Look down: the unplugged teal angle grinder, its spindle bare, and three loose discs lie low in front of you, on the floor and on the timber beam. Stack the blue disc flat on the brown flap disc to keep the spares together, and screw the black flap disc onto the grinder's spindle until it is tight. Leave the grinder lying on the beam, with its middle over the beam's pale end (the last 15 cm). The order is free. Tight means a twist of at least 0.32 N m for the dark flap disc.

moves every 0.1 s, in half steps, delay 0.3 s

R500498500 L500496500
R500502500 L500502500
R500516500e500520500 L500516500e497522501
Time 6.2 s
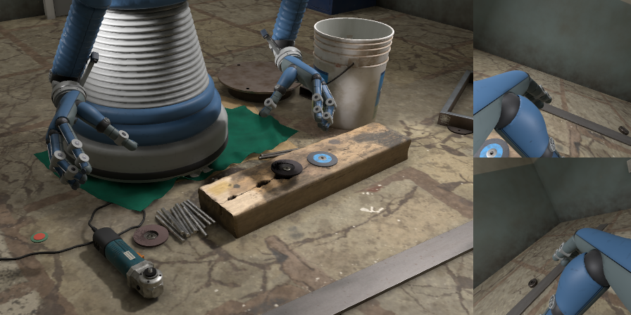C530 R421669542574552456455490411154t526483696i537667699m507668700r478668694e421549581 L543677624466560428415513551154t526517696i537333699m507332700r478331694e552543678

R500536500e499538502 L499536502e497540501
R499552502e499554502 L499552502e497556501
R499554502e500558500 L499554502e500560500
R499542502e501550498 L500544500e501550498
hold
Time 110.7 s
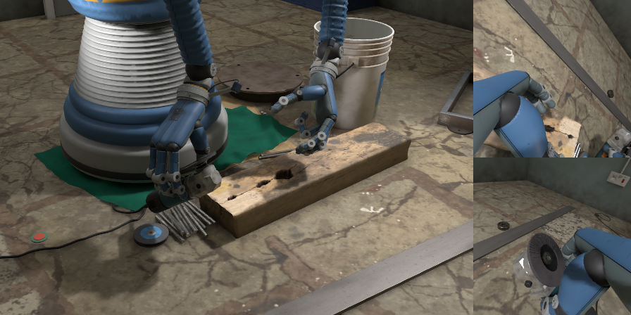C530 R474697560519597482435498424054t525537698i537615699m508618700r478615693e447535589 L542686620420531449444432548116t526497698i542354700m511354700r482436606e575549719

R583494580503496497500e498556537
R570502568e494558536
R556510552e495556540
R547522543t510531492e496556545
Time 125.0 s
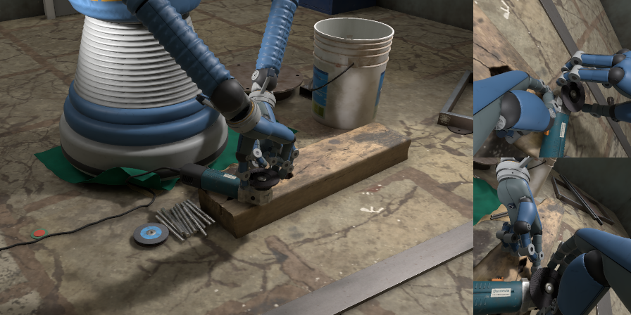C530 R520701575499600500584501554092t526513698i542631700m511630700r482568591e425559585 L504704599434526430436432535000t555376651i549323693m510435603r482440595e542587730

R497494503501570498500 L491486495498504499500i502500500
R498494506503572499500 Li502501500
R498494506503574499500
R499494504503574499500 Li503502500
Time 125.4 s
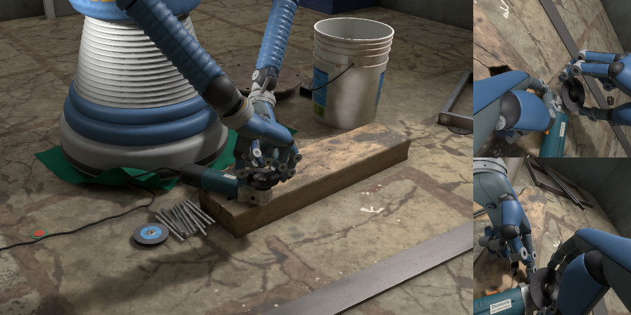C530 R519701575500600499596501526092t526512698i542631700m511630700r482568591e420552574 L503704599434526430436432535000t555376651i550322693m510435603r482440595e542587730

R499494504500574500500
R499494502500574500500
R497494501499574502500e552480528 Li502503501
R498494499499574502500
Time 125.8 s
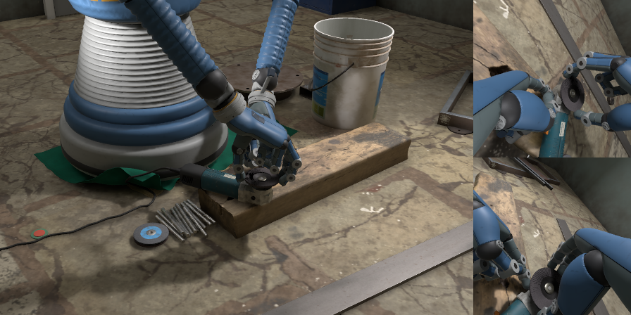C530 R520701575501600500599500488092t525513698i542631700m511630700r482568591e423546572 L503704599433527430436431535000t555376651i550322692m510435603r482440595e542587730

R498494499499574502500 Li502504502
R499494502499574502500
R499494502499574502500 Li502504502
R499494502499572502500 Li502505502
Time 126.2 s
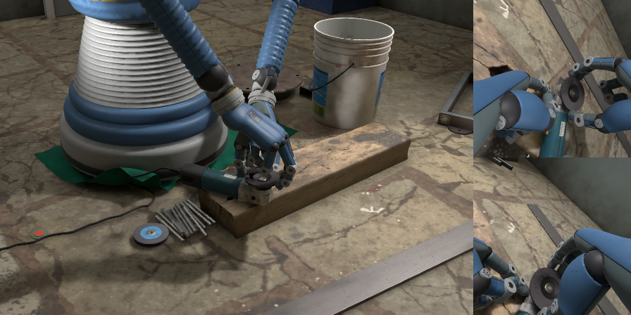C530 R519700575501600501584500446092t524513698i542631700m511630700r482568591e429543575 L503704599433527430436431535000t555376651i550323692m510435603r482440595e542586730

R499494504499554502500t505529498r500501499
R501494504497534501500
Li501504501
hold
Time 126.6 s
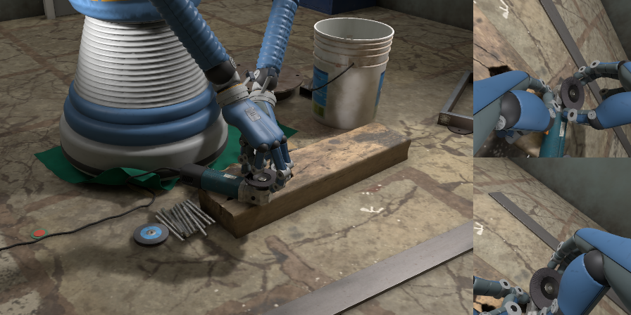C530 R519701574501600501563500422092t525513698i542631700m511630700r482569591e433545581 L503704599433527430436431535000t555376651i551324693m510435603r482440595e542586730

hold
hold
L495492503
Rt503522499i499489499m500490498 L499494508i500504502
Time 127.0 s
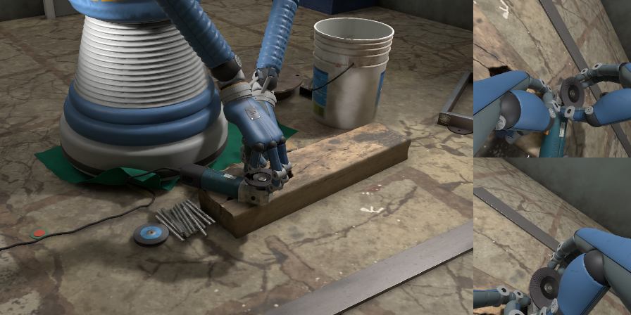C530 R519701574500600500558500418092t526513698i542631700m511630700r482569590e435546583 L503704599433527430436431535000t555376651i551324693m510435603r482440595e542586730

Rt501507500i500496500m500497500 L501494511
Rt500499500i500501500m500501500
Rt500498500i500502500m500502500 Li500502501
Rt500497500i500503500m500503500 Li500501500
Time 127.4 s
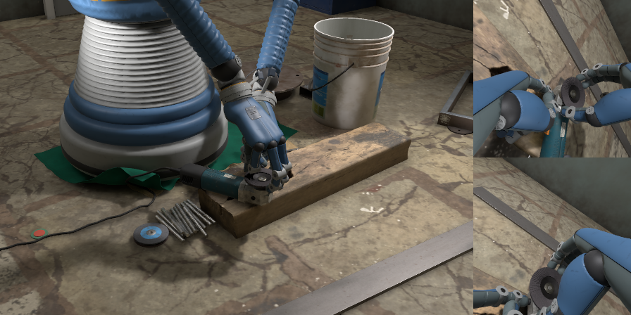C530 R519700575500600500558500418093t526512698i542632700m511631700r482569590e435546583 L504704600433526430436432535000t555376651i551326694m510435603r482440595e543586730

Rt500496500i500504500m500504500
Rt500489500i500513500m500515500r500497507
Rt501492500i500512500r500495510 Li500500499
Rt501497500r500496511
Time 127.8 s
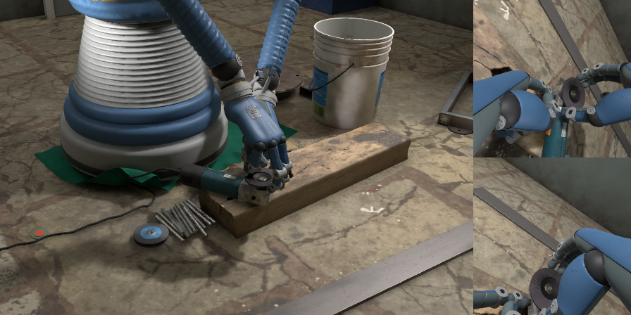C530 R519700575500600500558500418100t526509698i542635700m511634700r482569590e435546583 L504704601433526431436432536000t555376651i550326694m510435603r482440595e544585729

Rr500499509
R498496499500492500500 Li500501501
R501496498500456500500r500500503e482492477 Li500502501
R503496497500416500500
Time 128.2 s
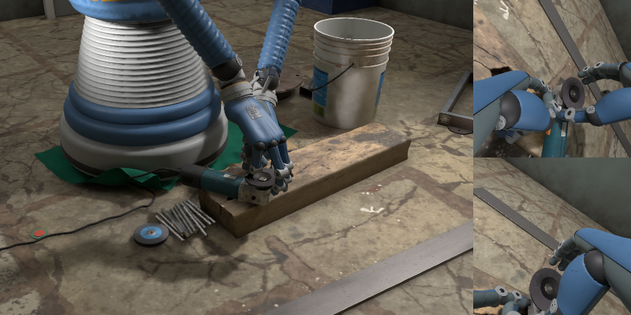C530 R519700575500600500558500418119t526502698i542647700m511648700r482564603e435546583 L504704601433526431436432536000t555376651i550325693m510435603r482440595e544585729

R501496498502384501500r500500501 Li500500501
R497496501503368499500e432504444
R492498504503370499500
R491496503503378499500
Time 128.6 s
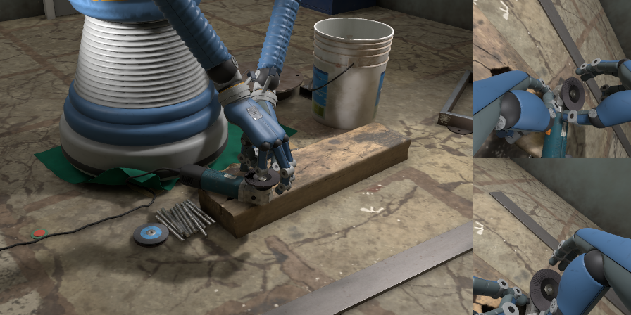C530 R521700574500600499580500440119t526502698i542647700m511648700r482564606e432543578 L504704601433526431436432536000t555376651i550326694m510435603r482440595e544585729

R488498498501388498500 Li500499499
R487498496501408498500e453574516 Li500498499
R485500493501426498500
R487500494501442496500
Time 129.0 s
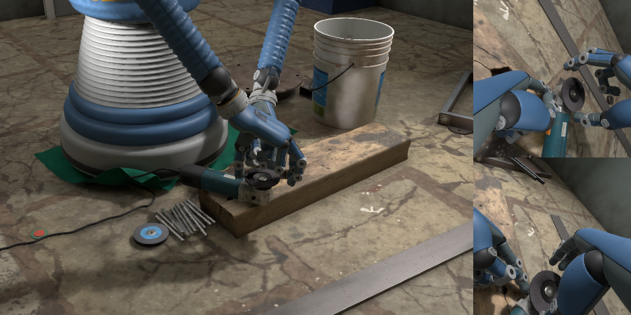C530 R521700576499600500600501503119t526502698i542647700m511648700r482565606e424546573 L504704601433526431436432536000t555376651i550326694m510435603r482440595e544585730

R492498497501448496500 Li501499499
R496498501501452498500
R497496501501458498500
R499496504500472500500
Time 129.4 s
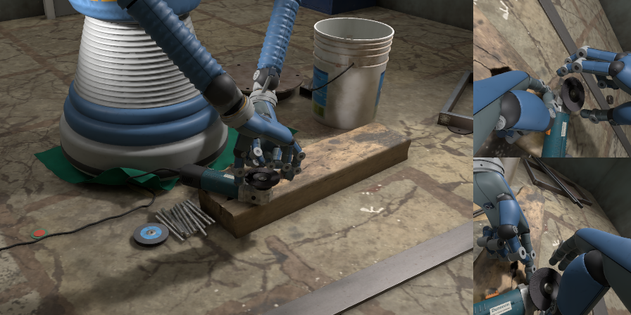C530 R520700575499600500592501539119t526502698i542647700m511648700r482565606e421555578 L504704601433526431436432536000t555376651i550324693m510435603r482440595e544585729

R497496503500484500500
Li501500500
L496494499
hold
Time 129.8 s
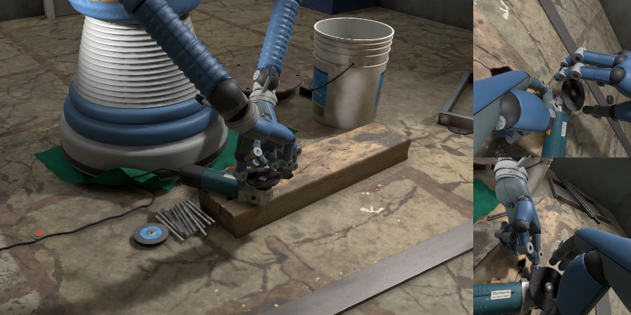C530 R520700575500600500583499556119t526502698i542647700m511648700r482565606e426560586 L504704601433526431436432536000t555376651i550324693m510435603r482440595e544585729

Rt500505500i500495500m500494500
Rt500510500i500489500m500489500
Rt500510500i500489500m500488500 Li500501501
Rt500510500i500489500m501488500
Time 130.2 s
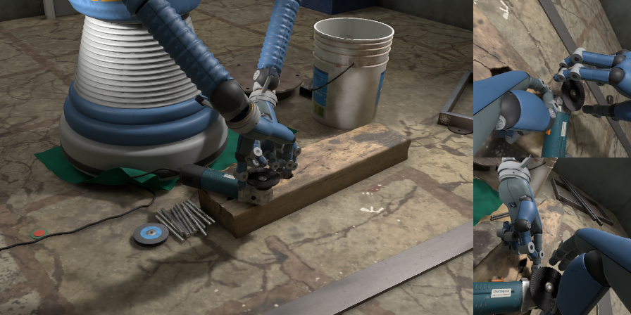C530 R520701575500600500582500557117t527503698i542646700m511646700r482565606e427561588 L504704601433526431436432536000t555376651i550324693m510435603r482440595e544585729

Rt500509500i500496500m501495500
Rt500497500i500501500m500494500
Rt500505500i499497500m500496499r500500499
Rt501516499i499491499m500492498r500500496
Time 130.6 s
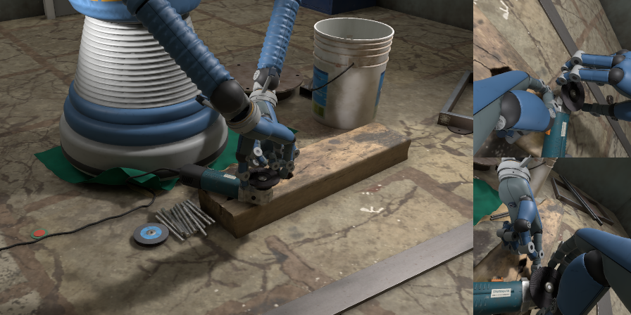C530 R520701575500600500582500557095t526512698i542634700m511632700r482565606e427561588 L504704601433526431436432536000t555376651i550324694m510435603r482440595e544585729

Rt501528498i499487499m500488497r500500495
Ri499488499r500500495 Li501500500
Rt501529497i499485499m499485497r500500495 L495492496
Rr500501495 L489490490
Rr500501496 L486488485
Rt502528498r500501496 L485488487
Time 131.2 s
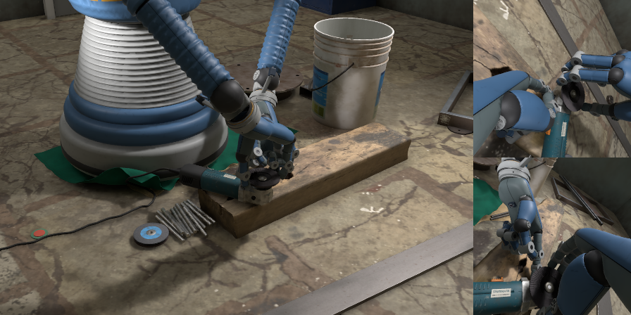C530 R520701575500600500582500557092t526514698i542633700m511631700r482565600e427561588 L504704601433526431436432536000t555376651i550324694m510435603r482440595e544585729

Rr500501496 Li501501500
R499492504
R499492504500506500500r500502497 Li501502500
R499494504500520500500
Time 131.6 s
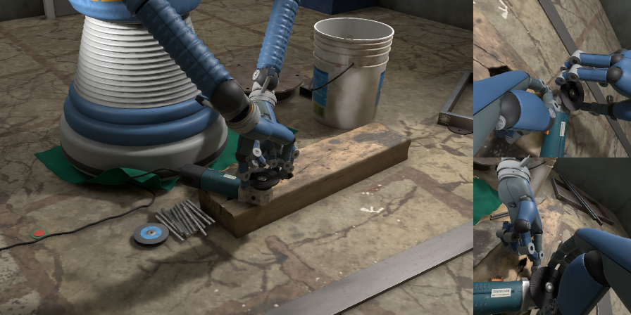C530 R519701575500600500582500557092t526514698i542632700m510631699r482566594e427561588 L503703599433526431436432536000t555376651i550323693m510435603r482440595e543586730

R499494502500534500500
R499492502501544498500
R497492501501548498500m500487498r500501499 Li501503501
R497492501501550498500
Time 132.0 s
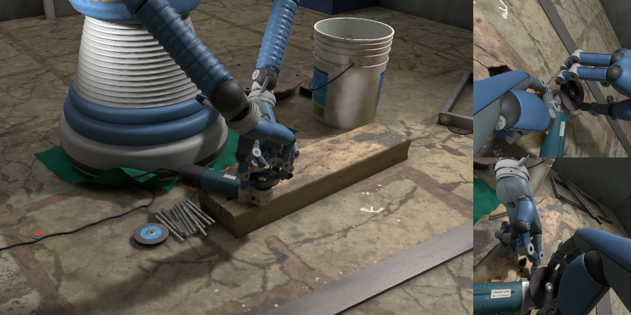C530 R520701575499600500585501553092t526513698i542632700m511630699r482568591e425558583 L503704599433527430436432535000t555376651i550323692m510435603r482440595e542586730

R499492502501558498500 Li501503502
R501492504501574498500
R501492504501588498500
R501492503501604498500 Li501503501
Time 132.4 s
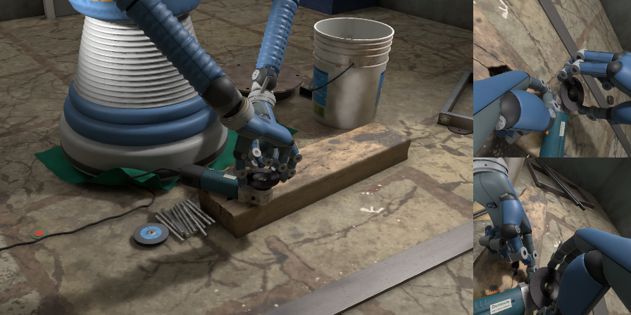C530 R519701574499600500595501530092t526513698i542631700m511630699r481569590e420553575 L503704599433527430436432535000t555376651i550324692m510435603r482440595e542586730

R500492500500614500500 Li501504501
R499494497500626500500e584472551
R497494495499634502500
R493494496499626504500t505529498
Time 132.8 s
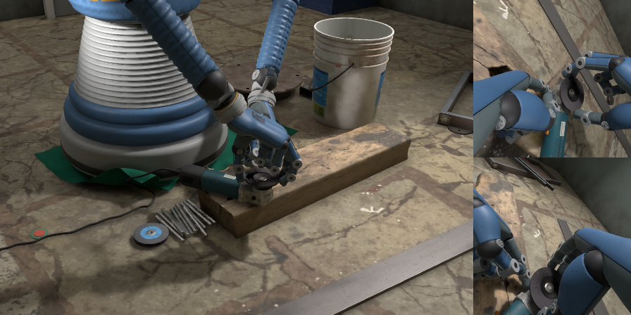C530 R520701575501600501599499484092t524513698i542631700m511630700r481569590e425544573 L503704599433527430436432535000t555376651i550324693m510435603r482440595e542586730

R493494502499590504500
L492490499
R498494506 L498492506
R501494504499504504500t503518500i499492500m500492499 L503494509
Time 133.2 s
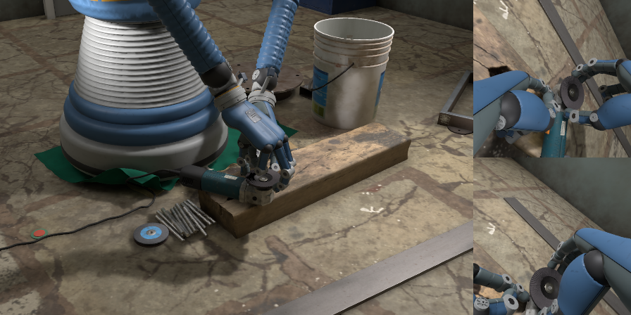C530 R519701574502600501567500426092t525513698i542631700m511630700r481569590e434544581 L503704599433527430436432535000t555376651i551324693m510435603r482440595e542586730

Rt500503500i500499500m500498500 L503494509i500503501
Rt499499500i500501500m500501500
Rt499497500i500502500m500502500 Li500501501
R501494503t500497500i500503500m500503500
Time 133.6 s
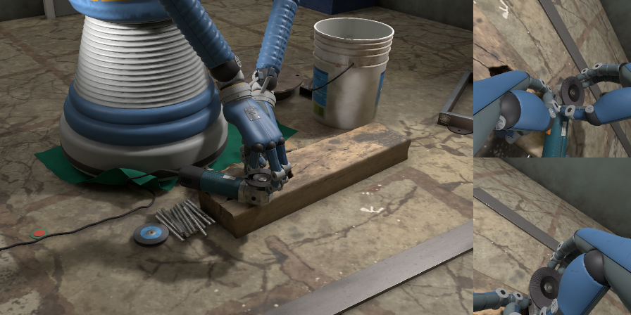C530 R519701574500600500556500417093t526513698i542633700m511631700r481569590e436545583 L504704600433526430436432536000t555376651i550326694m510435603r482440595e543586730

Rt500494500i500507500m500508500r500499502 Li500499500
Rt501489500i500513500m500515500r500498508
Rt501493500m500512500r500496510
Rr500497510 Li500499499
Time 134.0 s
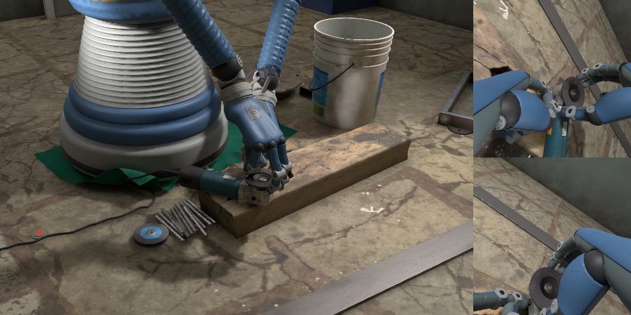C530 R519700574500600500556500417099t525510698i542635700m511634700r481569590e437545584 L504704600433526431436432536000t555376651i550327694m510435603r482440595e544585729

Rr500498508
R500496500500484500500e490504492 Li500498499
R503496499501444498500r500500503
R503496499501404498500e460486451
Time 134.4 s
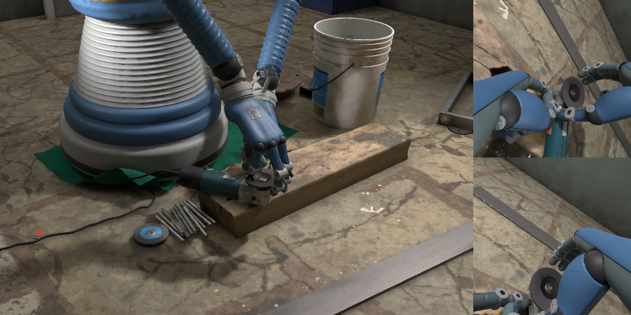C530 R519700574500600500556500417120t526502698i542647700m511648700r482565602e437545584 L504704601433526431436432536000t555376651i550326694m510435603r482440595e544585729

R500496500501376498500e435496436
R496498505503366499500t500501500
R492496506501370498500
R491496501501380498500
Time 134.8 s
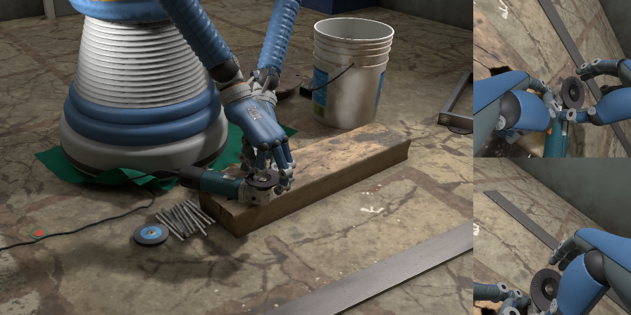C530 R520700574500600500577500436120t526502698i542647700m511648700r482564606e433542578 L504704601432526431436432537000t555376651i550324693m510435603r482440595e544585729

R488498498501394498500 L499494502
R485500493501414498500e451578520
R485500493501432498500e474572534
R487500494501444496500e496560545
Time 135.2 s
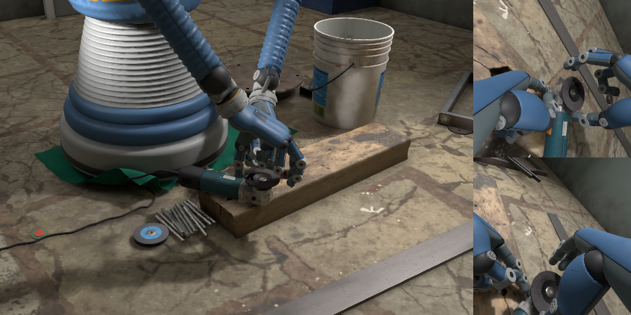C530 R521700576499600500600501499119t526502698i542647700m511648700r482564606e424547573 L504704600433526431436432536000t555376651i550324693m510435603r482440595e544585729

R494498500503450497500e516556558
R496498501501452498500 L498496499
R497496503501458498500
hold
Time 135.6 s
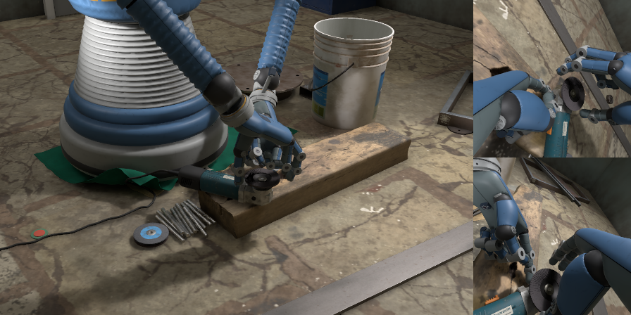C530 R520700575499600500592501540119t526502698i542647700m511648700r482564606e421555578 L504703601432526431437432537000t555376651i550324693m510435603r482440595e544585729

hold
hold
hold
hold
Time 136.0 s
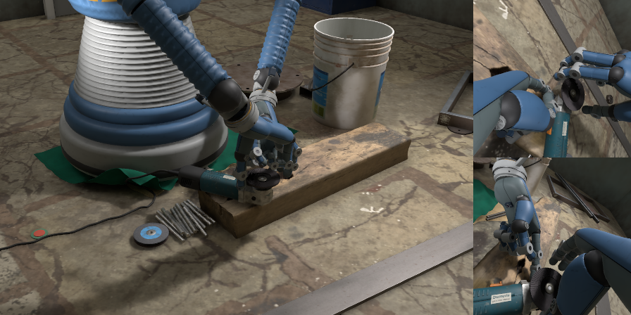C530 R519700575501600500583499556119t526502698i542647700m511648700r482564606e425560585 L504704601432526431437432537000t555376651i550324693m510435603r482440595e544585729

Rt500506500i499493500m501493500
Rt500511500i499489500m501489500
Rt500511500i500489500m500489500
Rt500510500i500489500m500488500
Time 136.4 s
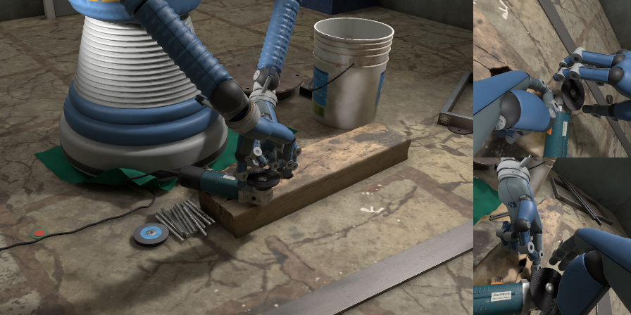C530 R520701575500600500583500556116t526504698i542646700m511646700r482564606e426560586 L504704601432526431437432537000t555376651i550324693m510435603r482440595e544585729

Rt500499500i500501500m500500499
Rt500507500i500499500m500499499r500500498
Rt501518500i499495500m500495499r500500495
Rt501526498i499489499m499490498
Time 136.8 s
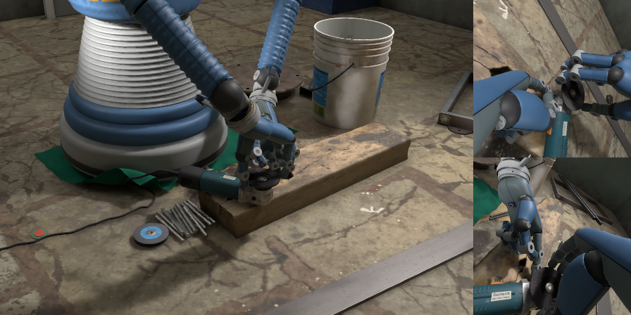C530 R520701575500600500583500556096t526512698i542634700m511634700r482564606e426560586 L504704601432526431436432537000t555376651i550324693m510435603r482440595e544585729

Rr500500495
Rt501527497i499485499m500486498r500500495
Rr500501495 L495494496
Ri499485499r500501496 L489490490
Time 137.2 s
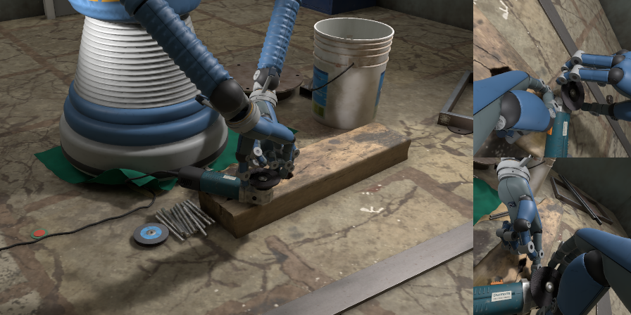C530 R519701575500600500583500556092t526516698i541634700m511634699r482564601e426560586 L504704601433526431436432536000t555376651i550324693m510435603r482440595e544585729

Rr500501496 L486488485
Rr500501496
L489490490i501501501
Rr500502498
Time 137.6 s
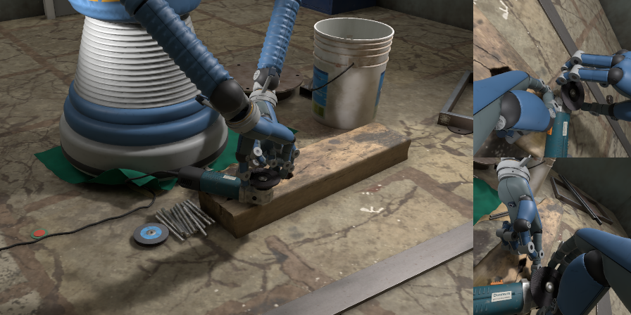C530 R520701575500600500583500556092t526515698i542633700m511632699r482566595e426560586 L504704600433526431436432536000t555376651i550324693m510435603r482440595e544586729

R499494504500506500500
R499494504500518500500r500502498
R499494502500532500500
R499494502500544500500
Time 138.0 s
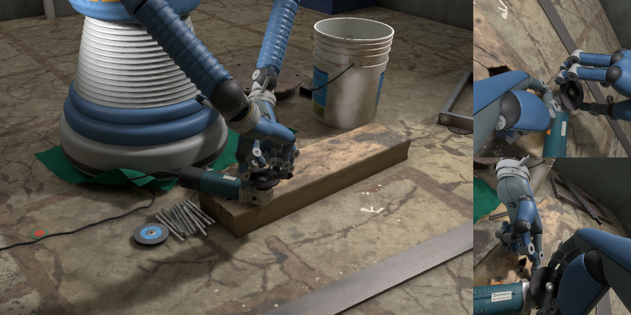C530 R520701575500600500583500556092t526515698i542633699m511632699r482568591e426560586 L503704599433527430436432535000t555376651i550324694m510435603r482440595e543586730

R497494501501548498500
R497494501501550498500
R499492502503558499500 Li501500499
R501492503503572499500
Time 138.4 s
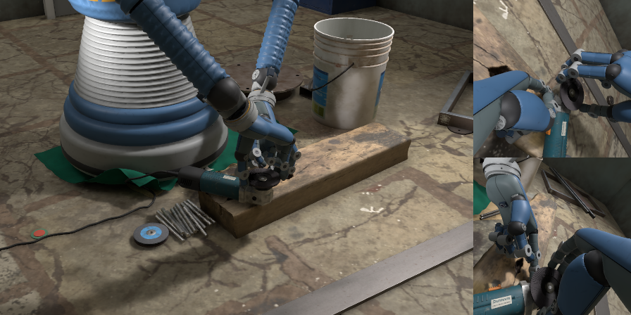C530 R520701575499600499591501542092t525514698i542632699m511632699r482569590e421556578 L503704599433527430436432535000t555376651i550324694m510435603r482440595e542587730

R501492503502588501500 Li501501500
R499494502500600500500
R498494499500608500500t504529497i499488499
R495494496499614502500
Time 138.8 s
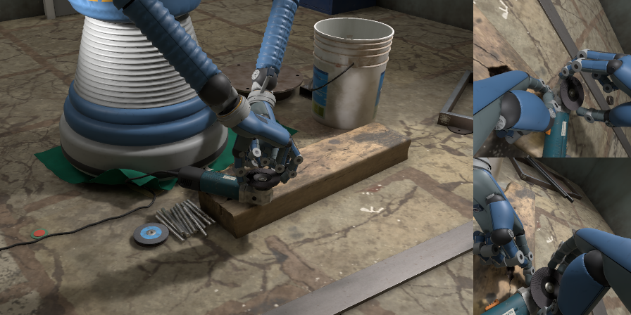C530 R520701575500600500600500505092t524514698i542632699m511632699r482569590e420549572 L503704599433527430436432535000t555376651i550324693m510435603r482440595e542586730

R496494494499620502500t506529498
R496494494499624504500e574508575
R494494498498598506500 Li500502501e502496488
R495494503498562506500
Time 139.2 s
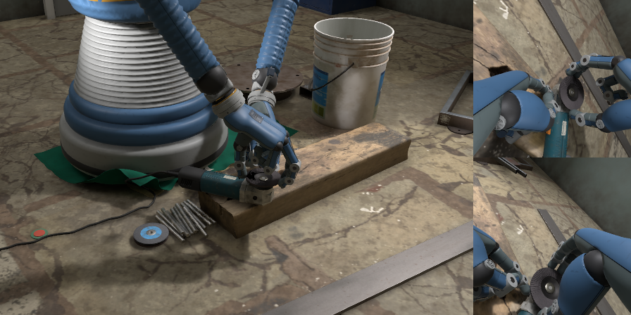C530 R520701575502600501590499456092t524514698i542632699m511632699r482569590e431542577 L503704599434527430436432535000t555376651i550324693m510435603r482440595e542587730

R496494505496528505500 Li500503501
hold
R501494504499502502500 Li500503501
hold
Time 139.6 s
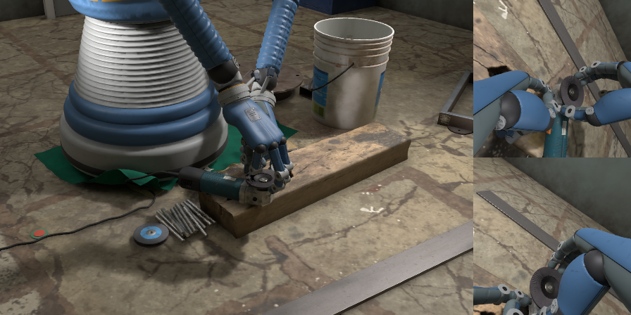C530 R519701574501600500557500418092t526515698i542633699m511632699r482569590e437544584 L503703599433526430436432536000t555376651i550324693m510435603r482440595e542587730

Li500503501
hold
hold
L493492502
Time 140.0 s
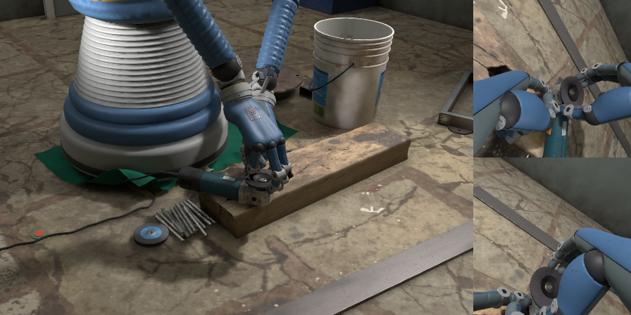C530 R519701574500600500556500417092t526515698i542633699m511632699r482569590e438544584 L503703599433526430436432536000t555376651i550324693m510435603r482440595e542587730

Rt503524498i499488499m500489498 L496496507
Rt501510500i499495500m500495499 L496496507498500499500
Rt499500500i500501500m500501500 L496496505
Rt499498500i500502500m500502500
Rt500497500i500503500m500503500
Rt500497500i500504500m500504500 Li501501501
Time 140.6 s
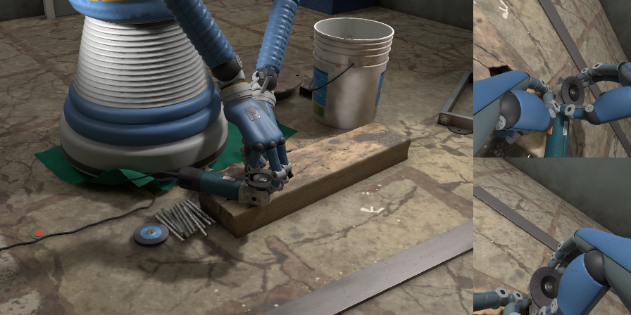C530 R519701574500600500556500417094t527514698i542634699m511633699r482569590e438544584 L503704600433526430436432536000t555376651i550325693m510435603r482440595e542587730

Rt501491500i500509500m500510500r500498506
Rt500490500i500510500m500511500r500498508
Rt500493500r500498508
Rr500499509 Li500499500
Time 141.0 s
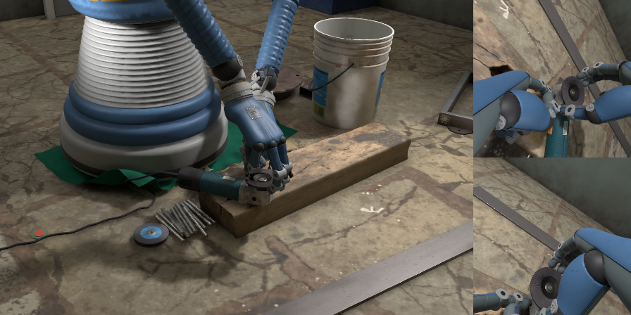C530 R519700574500600500556500417105t526509698i542640699m511639700r482568591e438544584 L503704600433526430436432536000t555376651i550326694m510435603r482440595e542587730

R500496500500498500500r500498508
R501496498500468500500r500499506
R503496497500430500500 Li501498499
R501496498500394500500e446492442
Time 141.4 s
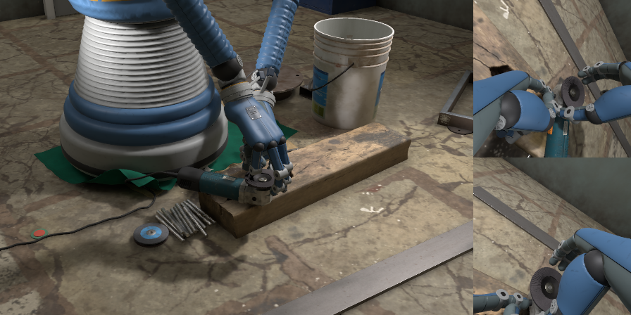C530 R519700574500600500556500417119t526502698i542647699m511647699r482565603e438544584 L503704600433526430436432536000t555376651i550326694m510435603r482440595e542587730

R500496500501374498500t500501500r500500501e411514430 Li501498498
R495496503503370499500
R493496502503374497500 Li500499499
R492496497501382496500
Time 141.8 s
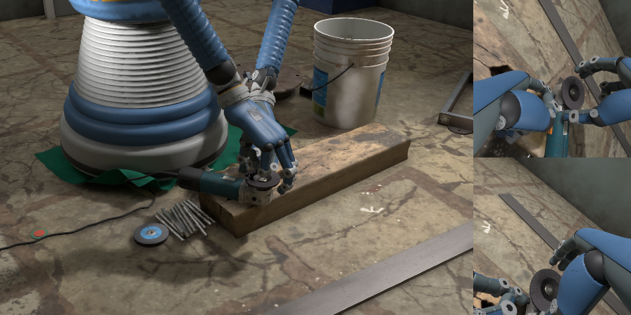C530 R521700574499600500590501456119t526502698i542647699m511647699r482565606e434541578 L503704600433526430436432536000t555376651i550324693m510435603r482440595e542586730

R489498496501400496500
R485500493501418496500e458578524
R486500491501434496500e485568539
R489498494501442496500e511560556 Li500500501
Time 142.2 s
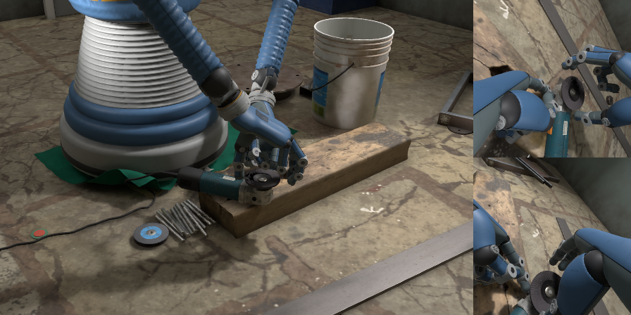C530 R521700575498600500599502516119t526502698i542647699m511647699r482565607e423548574 L503704600433526430436432536000t555376651i550324692m510435603r482440595e542586730

R496496499501446496500e533558578
R497496501501458498500 Li500501501
hold
R497498503
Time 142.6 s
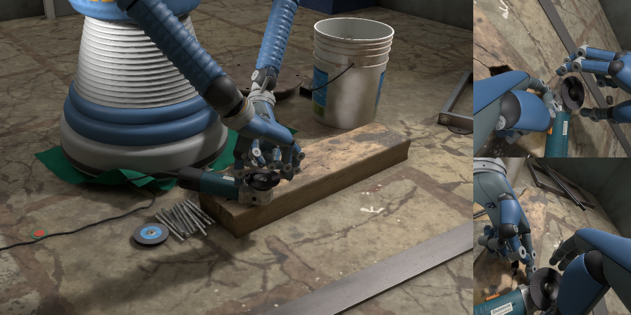C530 R520700574500600500589500546119t526502698i542647699m511647699r482565607e422556580 L503704600433526430436432536000t555376651i550324693m510435603r482440595e542586730

hold
hold
Rt500501500i500497500m500498500
Rt500510500i500489500m500490500
